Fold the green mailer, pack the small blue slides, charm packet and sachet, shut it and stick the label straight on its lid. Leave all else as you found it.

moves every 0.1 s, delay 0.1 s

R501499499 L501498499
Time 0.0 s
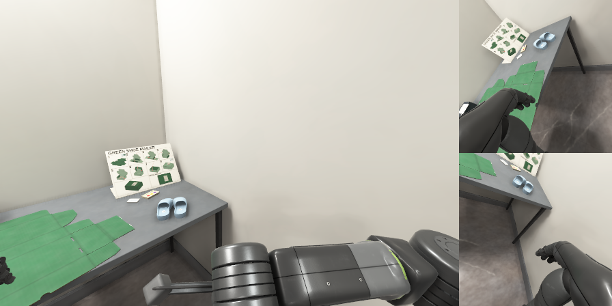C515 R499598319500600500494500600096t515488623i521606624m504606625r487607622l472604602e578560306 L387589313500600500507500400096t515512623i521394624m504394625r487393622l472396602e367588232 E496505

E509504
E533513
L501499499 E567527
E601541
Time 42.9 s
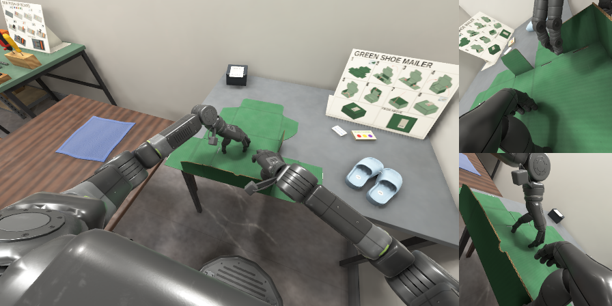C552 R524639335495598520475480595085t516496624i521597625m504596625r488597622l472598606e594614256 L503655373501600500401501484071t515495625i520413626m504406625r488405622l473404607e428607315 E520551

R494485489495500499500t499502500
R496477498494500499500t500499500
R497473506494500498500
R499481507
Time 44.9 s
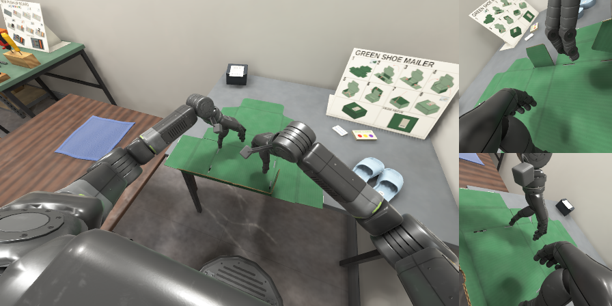C553 R524628341500600499474501597078t515501625i521593626m504594625r488595622l473592608e588604270 L499646376500600491411496454084t515503624i521403625m504403625r488403622l473404607e425604314 E520551

R500502499 L492494507494481501500
R501502499 L492494507495481502500
L492493507495481502500
R501502498 L492494506495481501500
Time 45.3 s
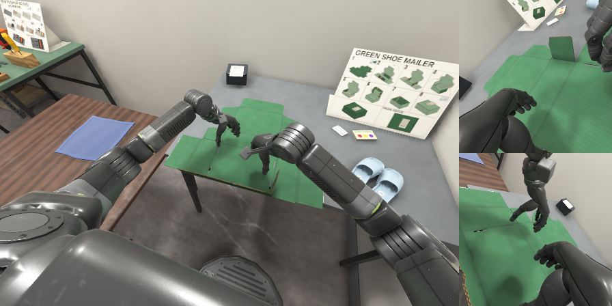C553 R524629341500600499474501597080t515499624i521594626m504595625r488595622l473592608e588605270 L496644378501599484425491435084t515503624i521404625m504403625r488403622l473404607e425603315 E520551

L492494507495481501500
R500502499 L492494507495481502500
R500501499 L492493507495481502500
R500502499 L492494506494481501500
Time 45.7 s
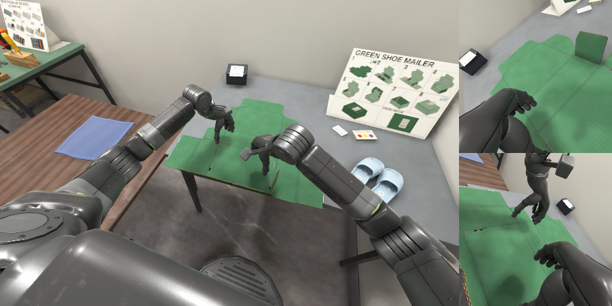C553 R524630341500600499474501597080t515499624i521594626m504595625r488595622l473592608e588605270 L492641382505597477449483416084t515503624i521404625m504403625r488403622l473404607e425603315 E520551

R501501499 L492494506495481501500
R501502499 L492494507495481502500
L492494507495481502500
R501503498501500499500 L492494507494481502500
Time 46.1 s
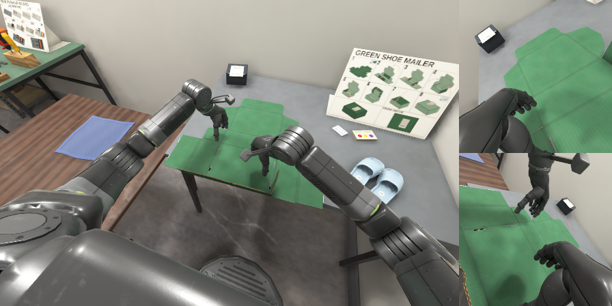C553 R524631341500600499474501597080t515499624i521594626m504595625r488595622l473592608e588605269 L489639385511595471474475407084t515503624i521404625m504403625r488403622l473404607e427602317 E520551

R500506498502500499500 L491496506494481501500
R500509498502500499500 L491497506495481501500
R500510498503500499500 L492499506495482502500
R501511498503500499500 L492499506495481502500
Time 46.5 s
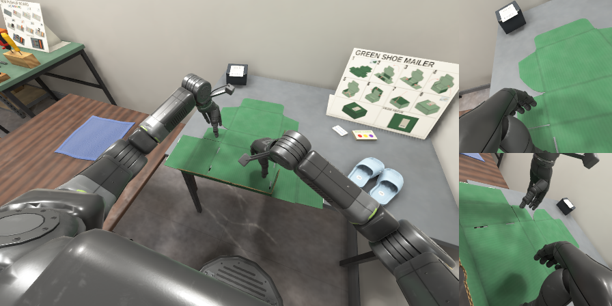C553 R524634341502600501474500597080t515499624i521594626m504595625r488595622l473592608e588607268 L485638388518593468500467406084t515503624i521404625m504403625r488403622l473404607e429601318 E520551

R501511497503500499500 L492499506495481502500
R501510498503500499500 L491498506495481501500e506493506
R500510498504499499500 L491498507495481501500
R500511498 L491498506494481502500
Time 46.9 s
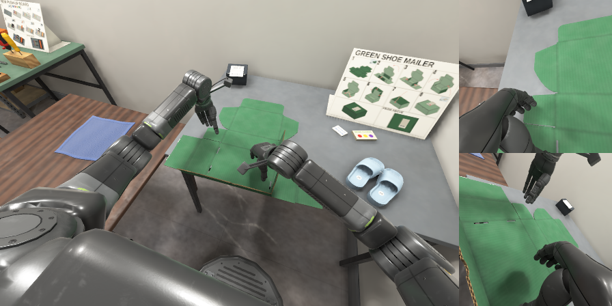C553 R524639341503600505474496597080t515499624i521594626m504595625r488595622l473592608e588609266 L482638391526591466526460412084t515503624i521404625m504403625r488403622l473404607e432599320 E520551

R500511498503500499500 L492499506494481502500
R500511498504500499500 L492498506495481502500
R500511498504500499500 L492498506495481501500
R500510498503500500500 L491498506495481501500
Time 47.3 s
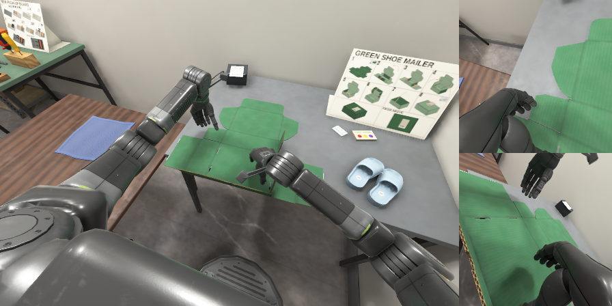C553 R524644341505599510474491596080t515499624i521594626m504595625r488595622l473592608e588612263 L479638394533589467549454426084t515503624i521404625m504403625r488403622l473404607e435597322 E520551

R500510498503500499500 L491498506495481502500
R500511498503500499500 L493500505495483502500
R500511498504500499500 L495504504496485501500
R501511498504500499500 L497509503497490501500
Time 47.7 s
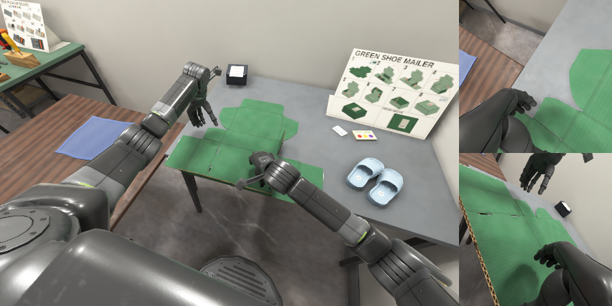C553 R523649341506599514474488596080t515499624i521594626m504595625r488595622l473592608e588614260 L475638397540587470567450445084t515503624i521404625m504403625r488403622l473404607e440594325 E520551

R501512498504500499500 L500514502
R501511499504500499500 L502518501
R500512498504500499500 L502520501501500500500
R500510498503500499500 L502516500
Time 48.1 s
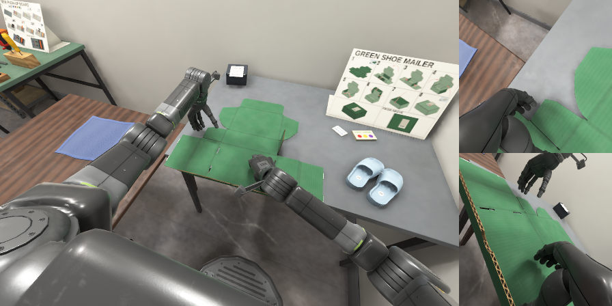C553 R523653341507598520473483595081t515498624i521594626m504595625r488595622l473592608e587616257 L475645398541586471570450450084t515503624i521404625m504403625r488403622l473404607e443593326 E520551

Re501502497
L501501500
L501499500
R502506498t502502501
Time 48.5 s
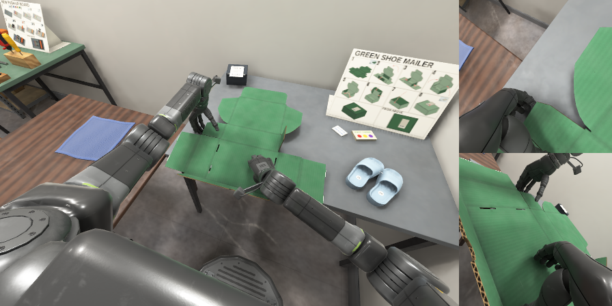C553 R523654341508597521473481595081t514498624i521594626m504595625r488595622l473592608e587617257 L476648398541586471570450450084t515503624i521404625m504403625r488403622l473404607e444594326 E520551

hold
Rt503502501 L501499499t500496500i500503500m500503500r500503500l499503501
L507499497t500491500i500509500m500509500r500508500l500508503
L513500496t500487500i500513500m500513500r500512500l500512502
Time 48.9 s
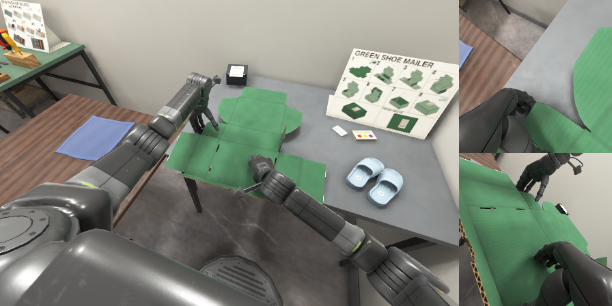C553 R523654341508597521473482595081t514499625i521594626m504595625r488595622l473592608e587617257 L476648398541587471570450450080t515500624i521405625m504405625r488405622l473408608e444594326 E520551

R502507499499500501500 L516499495500499501500t500488500i500512500m500512500r500512500l500511500
R502507500496500502500t504502500m501499500 L515498495t500488500m500512500r500512500l499509499
R503509502490500503500 L515493494501500502500t500489500i500499500m500512500r500512500l499509499
R503511503486500505500t502504500i500498500m501499500 L514488494502500503500t500490500m500511500r500512500l500505500
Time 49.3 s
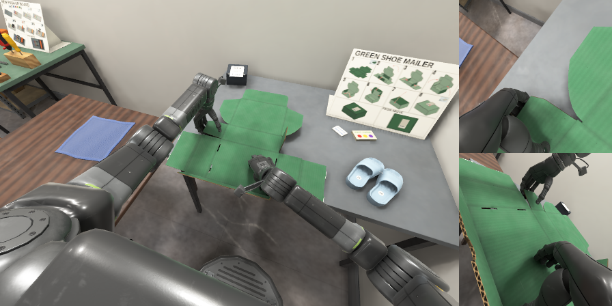C553 R523654341506598517473485595081t514498624i521594626m504594625r488595622l473592608e587616258 L481648397540587472572451451052t515485624i521416625m504421625r488420622l472422609e447595325 E520551

R503515501486501505500t501510501i500496500m500498500 L517481493504501505500t500492500m500504500r500505500l500505500
R502518500490501504500 L522475492505500506500t500498500m500504500r500504500
R502518498494500501500t501510502i500498501 L528476490505500507500t500501500i500502500m500501500r500498500l500498500
R503518496497500500500t502508501m500500501 L533480489504500507500t501492498i500507500m500504499e517495503
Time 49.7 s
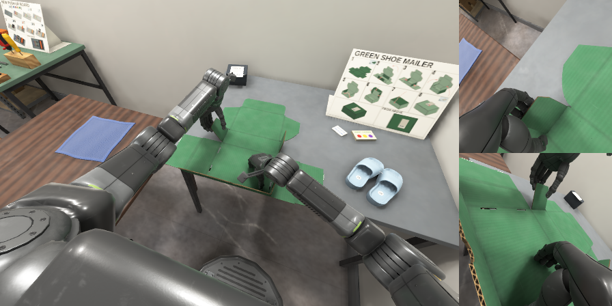C553 R523655343500600501474499597080t514497624i521592625m504592624r488595622l473592608e586613263 L488640394534591477575459448043t515477624i521413625m504427626r488429622l472428609e449596325 E520551

Rt501506501i500500501m500501501 L536489489503500506500t502476493i500515499m500507497
L537496490503500504500t504463485i499522498m500512496
Rt501504501 L536504490502500503500t504468485i499519497m500511496
Ri500501500 L534510490501500502500t502488495i500508499m500505499
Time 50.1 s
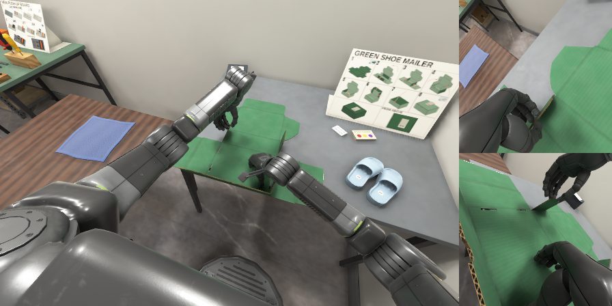C553 R523655343500600502474498597080t514497624i520593626m504593625r488595622l473592608e586613264 L502637390527595482578468446001t518449615i520431624m504435623r488426622l472425609e457594326 E520551

L529516492t497532512i501496502m500493503r500504500l500503500
Rt501504501m501501501 L524520493t497532513
L519523495t497527509r500503500l500503500
L515523496i500498501
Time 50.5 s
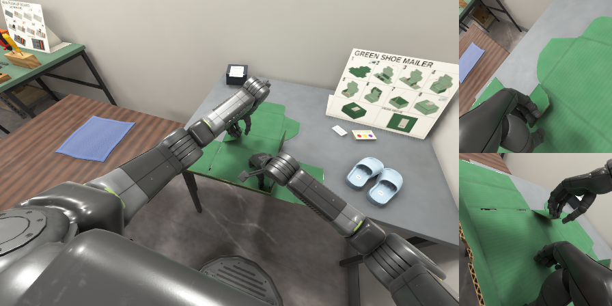C553 R523655343500600501474499597080t514497624i521593626m504593625r488595622l473592608e586613264 L513643386525595482578469446024t516470623i521430625m504432625r488430622l472427609e466595324 E520551

Rt501506501i500499500 L509516498
Rt501508501m500500501
Rt501509501i500498500 Lt500501500
L499498502
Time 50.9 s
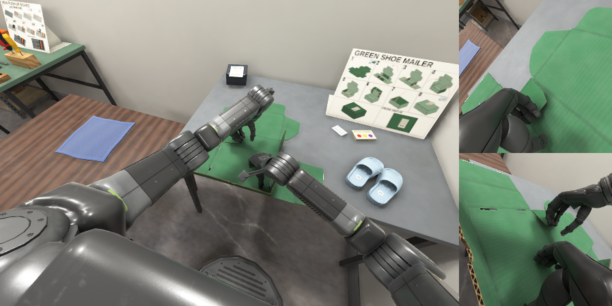C553 R523655343500600501474499597080t514497624i521593626m504593625r488595622l473592608e586613264 L517648385525595482578469446030t515475624i521430626m504431625r488430622l472428609e470596322 E520551

Rt501508501i500499500 L494490503501500501500
Rt501507501m500501501 L488481505501500502500
Rt501506501i501500500 L482478506502500503500i500499500
Rt501505501 L481480507502500504500
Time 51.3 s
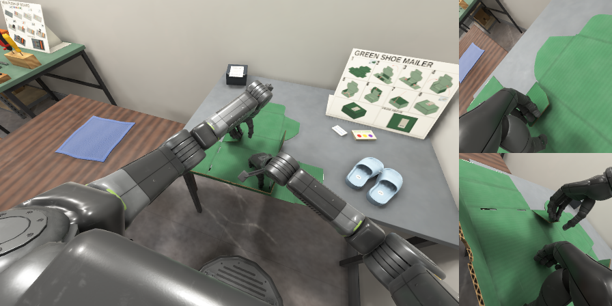C553 R523655343500600501474499597080t514497624i521593626m504593625r488595622l473592608e586613264 L513643386523596484579471445031t515476624i521430626m504431625r488430622l472428609e468596323 E520551

Ri500501500 L478487507503500505500i500501499
Rt501504500 L478491508503500505500
L484496506e487498503
hold
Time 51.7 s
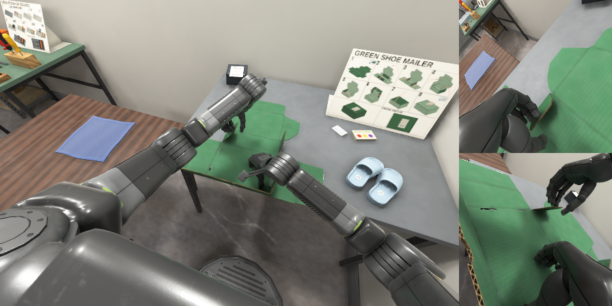C553 R523655343500600501474499597080t514497624i521593625m504593624r488595622l473593608e586613264 L504638389517598488580479444030t515476624i521431625m504431625r488430622l472428609e462595325 E520551

Rt501504501 L500500501
hold
hold
Rt501503501m500502501
L500501502
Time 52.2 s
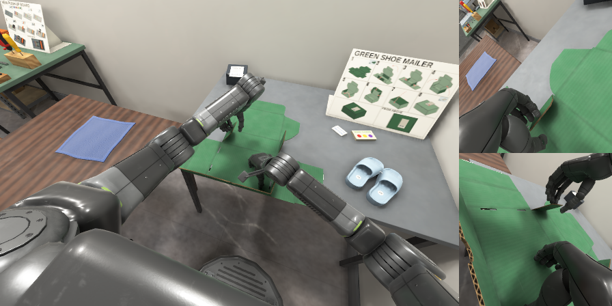C553 R523655343500600501474499597080t514497624i521593625m504593624r488595622l473593608e586613264 L504638389517598488580479444030t515476624i521431625m504431625r488430622l472428609e461595325 E520551

L500502503
L501502503
hold
hold
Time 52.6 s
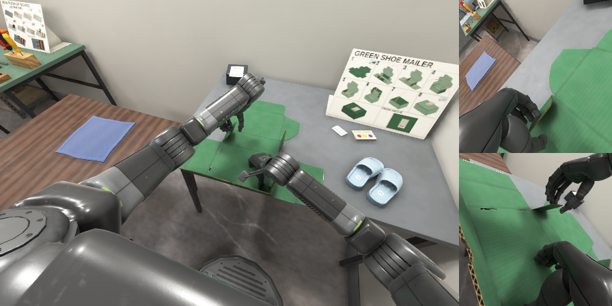C553 R523655343500600501474499597080t514497624i521593625m504593624r488595622l473593608e586613264 L504638390517598488580479444030t515476624i521431625m504431625r488430622l472428609e461594325 E520551

hold
L498501503t500495500i500504500m500504500r500505500l500505500
L495502506501500501500
L493503507501499501500t500495500m500504500r500505500l500505500
L493503507t500496500i500504500m500504500r500505500l500505500
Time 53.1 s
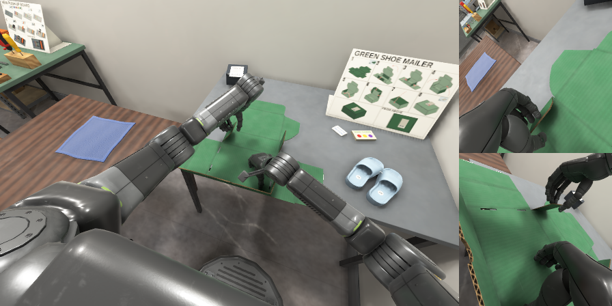C553 R523655343500600501474499597080t514497624i521593625m504593624r488595622l473593608e586613264 L503639391516598489581480444023t515472624i521434625m504434625r488434622l472432609e461594325 E520551

L493502507500499501500t500496500m500504500r500505500l500505500
L493502507t500496500i500504500m500504500r500505500l501505500
L494503507501499501500t500496500i500504500m500504500r500505500l501505500
L494503507t500496500i500504500m500504500r500505500l500505500
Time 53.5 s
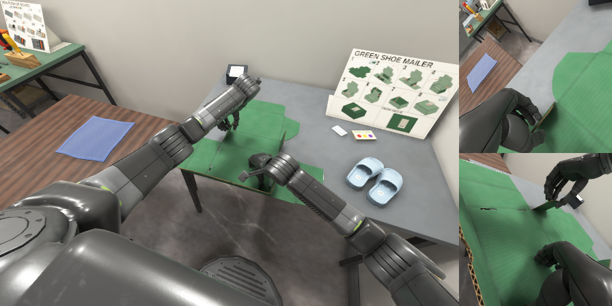C553 R523655343500600501474499597080t514497624i521593626m504593624r488595622l473593608e586613264 L500640393516598489581481445014t515467624i521438625m504439625r488440622l472438609e460594326 E520551

L494502507t500496500i500504500m500505500r500505500l500505500
L493502507500499501500t500495500i500504500m500505500r500505500l500505500
L494503507t500495500i500499500m500505500r500505500l500505500
L494503507500499501500t499500500m500505500
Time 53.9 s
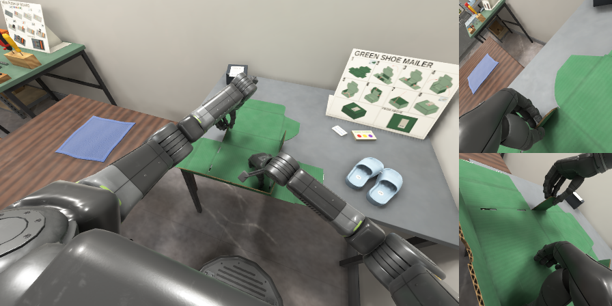C553 R523655343500600501474499597080t514497624i521593626m504592624r488595622l473593608e586613264 L497640396515598490582482446005t515464625i521442625m504444625r488446622l472444609e460593326 E520551

L494503507501499500500t500498499i500501500m500500499
L494503507501499500500t501492497i500505499m500500499
L496502505t501486495i500508498m500501499
Lt501486495i500507498
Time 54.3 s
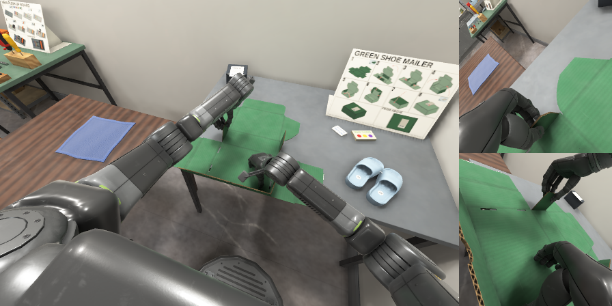C553 R523655343500600501474499597080t514497624i521593625m504593624r488595622l473593608e586613264 L494642398514599491583483447001t515460624i521443625m504446624r488449622l472447609e460592327 E520551

Lm500502499
Lt501489496i499508497m500503498
hold
Lm501503499
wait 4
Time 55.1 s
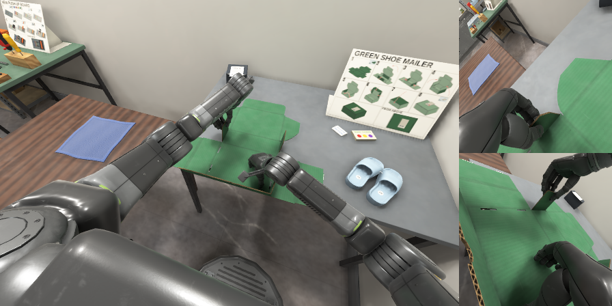C553 R523655343500600501474499597080t514497624i521593625m504593624r488595622l473593608e586613264 L494641399514599491583483447000t515459624i521443625m505447625r488449622l472447609e460592327 E520551

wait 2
L500496492503497499500
L499491482507495497500
L497490476509493496500
L497493473510492495500
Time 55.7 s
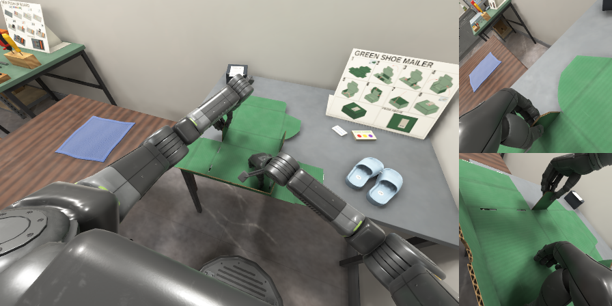C553 R523655343500600501474499597080t514497624i521592626m504592624r488595622l473593608e586613263 L494640395516599497585484449000t515459624i521443625m505446625r488449622l472447609e455596325 E520551

L498497472510491495500
L498500471510491494500m500505497e479521483
L500504471510491494500e481521482
L501508471510490493500t499490496m500507496r500502499e484522480
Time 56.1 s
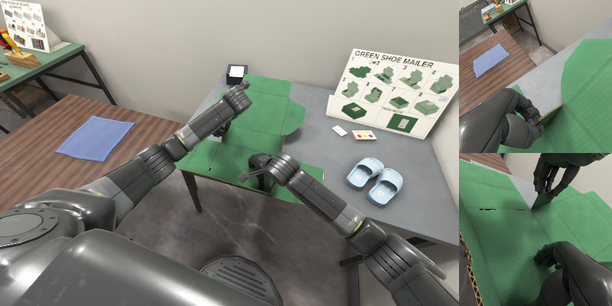C553 R523655343500600502474498596080t513496624i521592626m504592625r488595622l473593608e586613263 L493638387522597513589486456000t516459624i521443625m505445626r488449622l472447609e446606318 E520551

L501512473509490492500
L502515475509490491500
L504517477509489491500
L504518480507490491500
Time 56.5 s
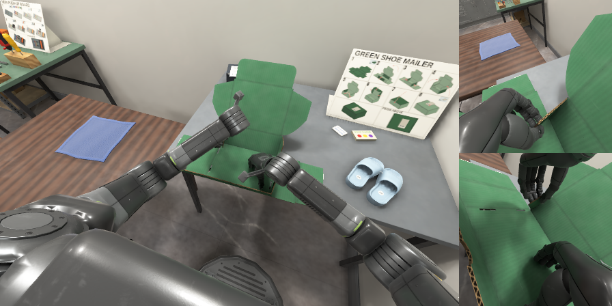C553 R523655343500600502474498596080t513496624i521592626m504592625r488595622l473593608e586613264 L492640376529589534593482468002t516460624i521443625m504444625r487449622l472447609e440614310 E520551

L504514487504494493500i500507497
hold
hold
hold
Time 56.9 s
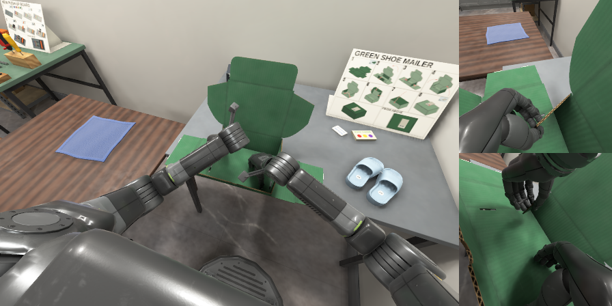C553 R523655343500600501474499596080t513497624i521592625m504592624r488595622l473593608e586613264 L493644371532583545594477476003t515461624i521443625m504443625r487449622l472447609e439619304 E520551

L504507499t502478491i499513496m500511495
L504513497t504465482i498520492m501515492r501503499
L503517495t505461478i498522490m501517491r501503498
L503518496i499523490r501503498
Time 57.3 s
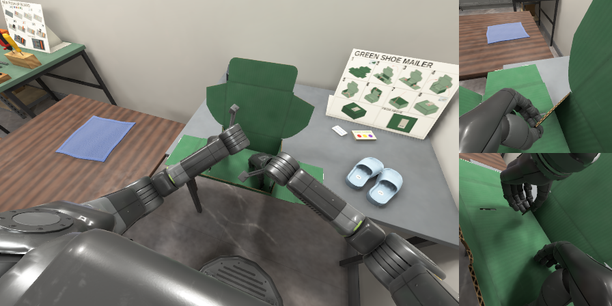C552 R523655343500600501474499597080t513497624i521593625m504593624r488595622l473593608e586613264 L493646370531583545595477477001t515459623i519443625m505443625r488451621l472447609e439620303 E520551

L503515498498501499500t505464479i501522489m499518490r500503498
L504514499i500522490r500502499
L505512500
L505511502
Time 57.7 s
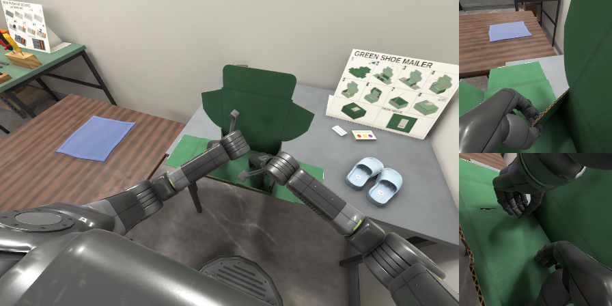C552 R523655344500600501474499597080t513497624i521593625m504593624r488595622l473593608e586613265 L493649369530583546595478478000t515458623i520443625m507444625r488454619l472447609e439621302 E520551

L504511502
L504512502
L504513503
L504514503t506462477m498513494
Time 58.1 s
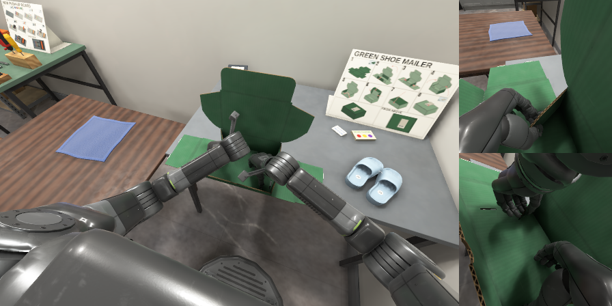C552 R523655344500600501474499597080t513498624i521593625m504593624r488595622l473593608e586613265 L493650369530583547595478478000t515458623i519443624m507444625r488454619l472447609e439622301 E520551

hold
hold
R502510499l500503499
R502502500499500499500t502501500i500502500m500502501r500501500l500504498 L503515503
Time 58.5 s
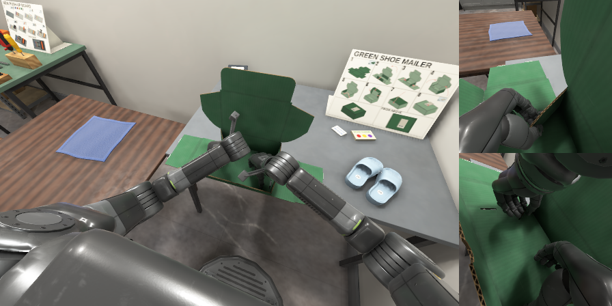C552 R523655344500600501474499597080t513498624i521594625m504594624r488595622l473593608e586613266 L493650369530583547595478478000t515458623i519443625m504445625r488454619l472447609e439622302 E520551

R501493502t502499500i500502500m500502501r500502500
R500484502500500500500t501498500i500502500l499503499e504493505 L503514502
R500470501502502501500m500501500e507491505
R503463499504504501500
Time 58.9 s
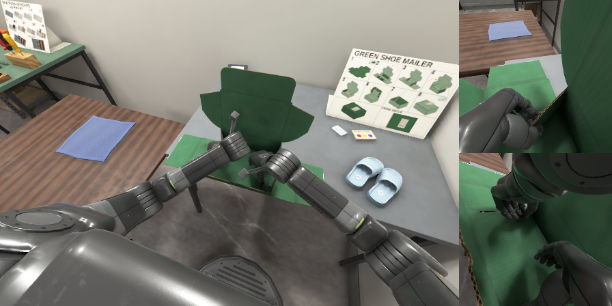C552 R523651343501600501474499597083t515498625i521596625m504596625r488597622l473595607e587612265 L493650368530583547595478478000t516458623i519443625m504445625r488454619l472447609e438622301 E520551

R505457497506505502500
R506456496506506502500
R508457494506506501500
R512462491507506501500
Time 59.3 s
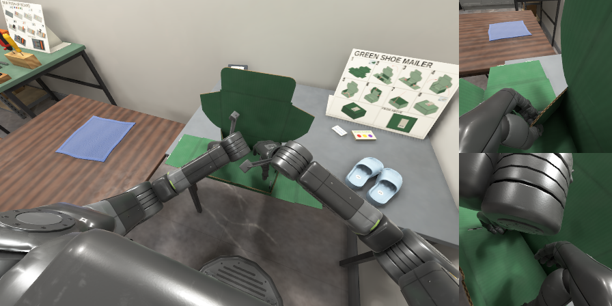C552 R525635342499600509481491598084t515497625i521596625m504596625r488597622l472597606e590609266 L493650368530583547595478477000t516458623i519443625m504445625r488454619l472447609e438622301 E520551

R523475483510507501500
R534490475511508501500e530506464
R541497470512509501500e534506452
R538498472512508501500e530504451
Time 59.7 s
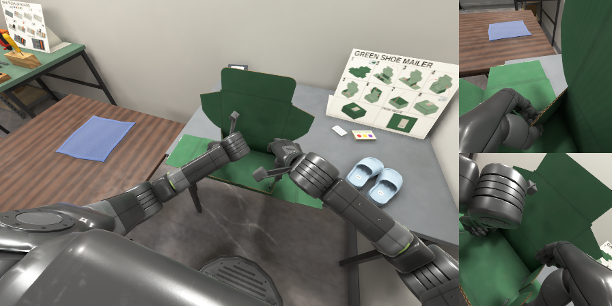C552 R536623333499597525492475597084t515497625i521596625m504596625r488597622l472597606e598609258 L493650368530583547595478477000t516458623i519443625m504445625r488454619l472447609e438622301 E520551

R524499483508505501500
hold
hold
L502515502
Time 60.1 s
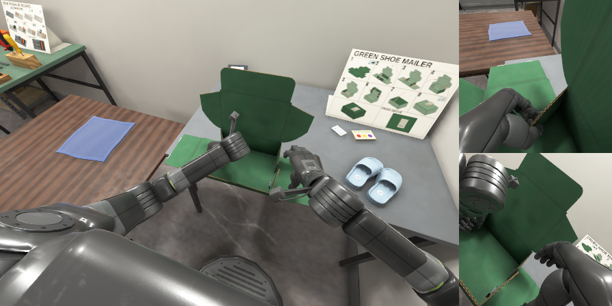C552 R544623327499594534499466594084t515497625i521596625m504596625r488597622l472597606e606611245 L493650369530583547595478477000t516458623i519443625m504445625r488454619l472447609e438622301 E520551

hold
hold
hold
R501501503
hold
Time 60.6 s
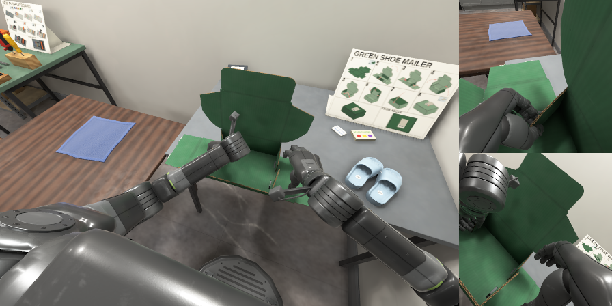C552 R544623327500594534499466594084t515497625i521596625m504596625r488597622l472597606e606611245 L493650369530583547595478477000t516458623i519443625m504445625r488454619l472447609e438622301 E520551

hold
hold
R515511488506505499500
R530521474512510499500
R538526465514512499500
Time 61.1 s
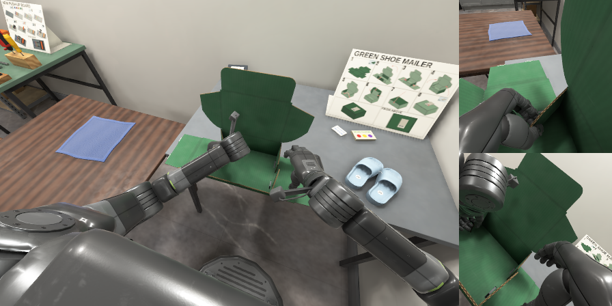C552 R547624326501593537501463593084t515497625i521597625m504597625r488597622l472597606e608611241 L493650368530583547595478477000t517457622i519443625m504445625r488454619l472447609e438622301 E520551

R537526467515512499500e512498432
R533529473515512498500
R527533480515511497500
R522536486515511496500
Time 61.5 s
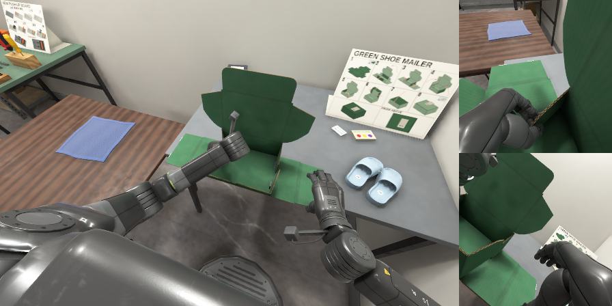C552 R562635313510583554515445582084t515497625i521596625m504596625r488597622l472597606e612612214 L493650369531583546595478477000t517457623i519443625m504445625r488454619l472447609e438622301 E520551

R518538491516511496500
R515534501516510495500e478517490
R513529512515509494500
R511519520512506495500
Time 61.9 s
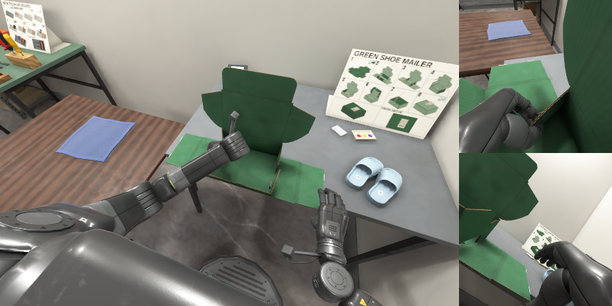C552 R570647309522571567523429567084t515497625i521596625m504596625r488597622l472597606e605617203 L493650369531583546595478477000t517457623i519443625m504445625r488454619l472447609e438622301 E520551

R508512522508504497500
R508506523505502498500
R507503522503501498500
R505501515
